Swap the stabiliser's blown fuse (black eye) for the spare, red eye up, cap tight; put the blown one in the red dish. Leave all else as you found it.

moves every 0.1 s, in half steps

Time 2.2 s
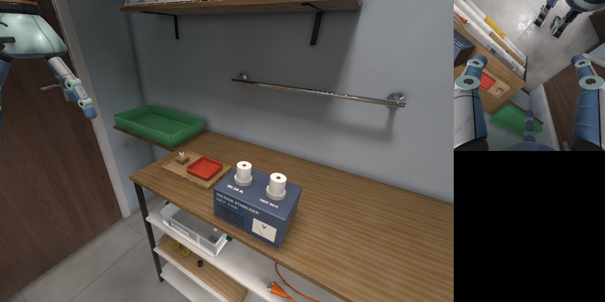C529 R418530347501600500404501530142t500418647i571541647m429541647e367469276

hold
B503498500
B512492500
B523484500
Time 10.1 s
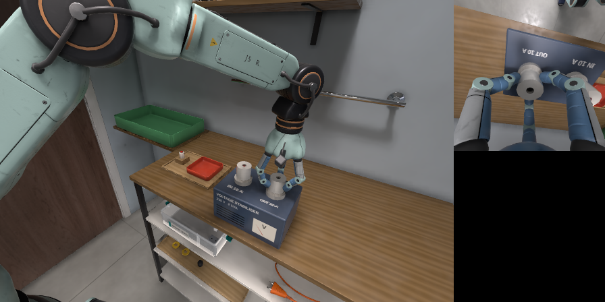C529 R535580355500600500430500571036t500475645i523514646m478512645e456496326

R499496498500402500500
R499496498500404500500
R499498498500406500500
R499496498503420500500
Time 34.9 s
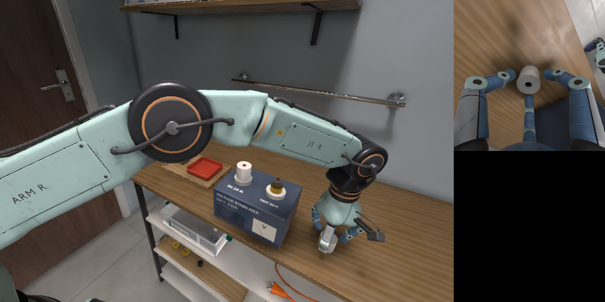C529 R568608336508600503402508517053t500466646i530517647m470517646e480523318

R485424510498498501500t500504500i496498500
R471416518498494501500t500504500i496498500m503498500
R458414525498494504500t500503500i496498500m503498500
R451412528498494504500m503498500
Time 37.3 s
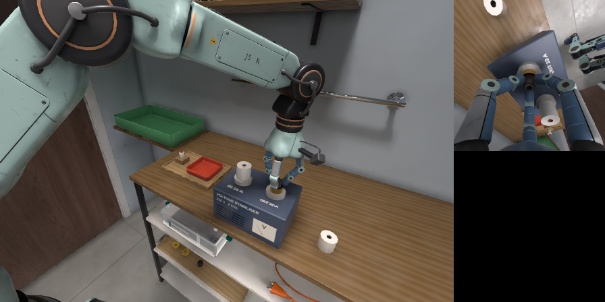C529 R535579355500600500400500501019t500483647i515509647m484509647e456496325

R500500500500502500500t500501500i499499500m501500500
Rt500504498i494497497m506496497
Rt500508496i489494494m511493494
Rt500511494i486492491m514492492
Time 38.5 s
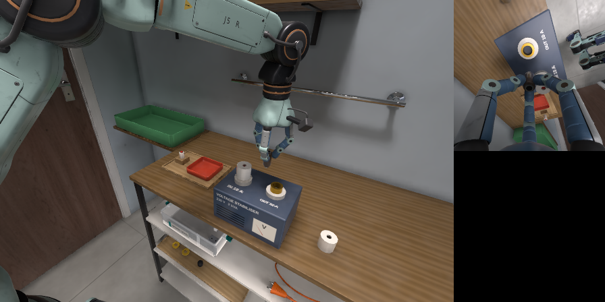C529 R526563365504600504400504496016t500484646i513508646m485508646e446489326

R428494579512486493500
R428498579512486493500t500508497i490494495m510494495
R429498578509486493500t500509496i489494494m512494494
R425500579509484493500t500510495i487493493m513493493
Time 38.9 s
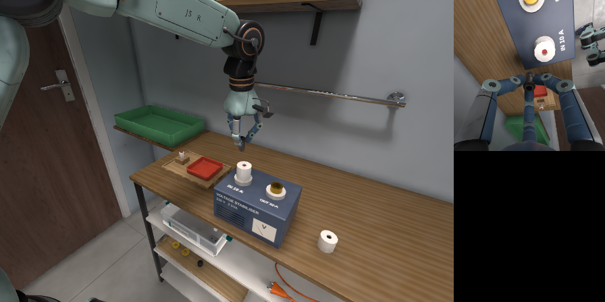C529 R510562383509599513402511485016t500484646i513508646m485508646e434483327

R426500578511486491500
R428502579510486490500
R426508578510486490500
R433526573511488491500
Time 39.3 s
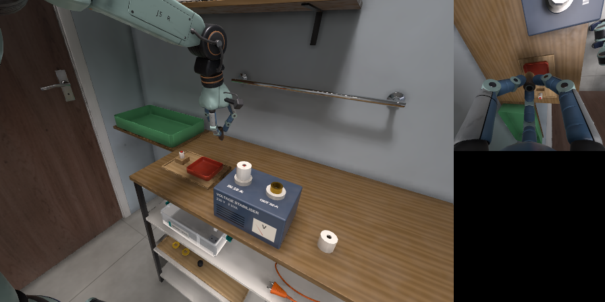C529 R494563400514597521405519476015t500485646i513508646m485508646e425481328

R438546566509488493500
R452570553506490495500
R464590538505492496500
R477598526505496496500
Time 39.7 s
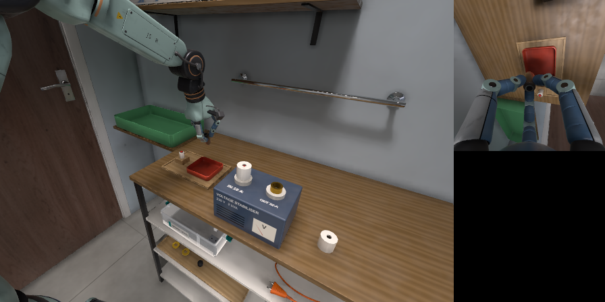C529 R483577413517595527408525470015t500485646i513508646m485508646e424483333

R482596519505498496500
R487576513503498498500
R491554507
R497528502
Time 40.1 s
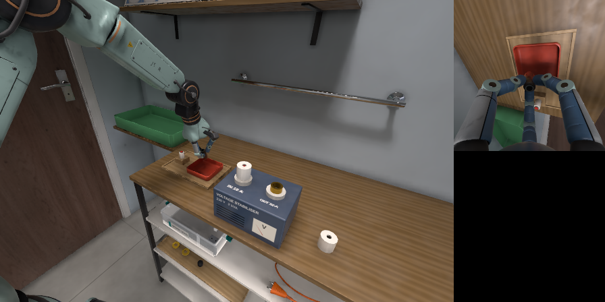C529 R480594416518594529409527469015t500485646i513508646m485508646e426487340

Rt500506498i492495496m509495496
R500500500
Rt500506497
R500502500
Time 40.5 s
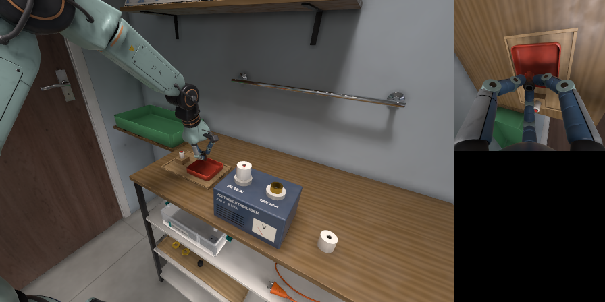C529 R480595416518594529409527469016t500484646i513508646m485508646e427488340

R501514502
R504526505499498498500
R506530508
R506530508
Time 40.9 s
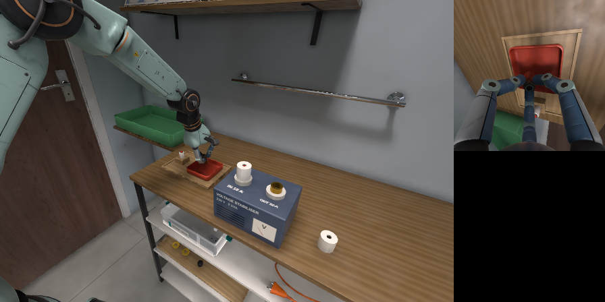C529 R481600417519594529409528468016t500484646i513508646m485508646e428490342

R505532506
R504526505t500505498i493497497m507496497
R502516503t500502499i498499499m502499499
Rt500499500i501500500m499501500
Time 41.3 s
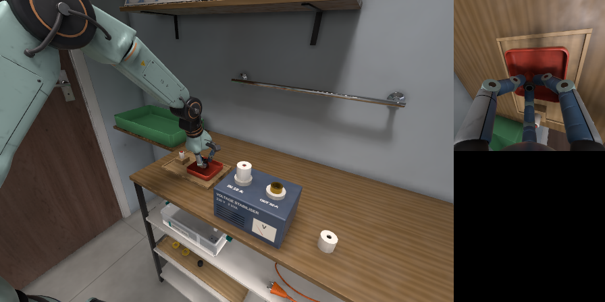C529 R482605418519594528409528468017t500484646i514508646m485509646e430493345

R500500500500498500500t500497500i503501500m497502500
Rt500495500i504502500m496502500
Rt500491500i508505500m493504500
Rt500493500m495503500
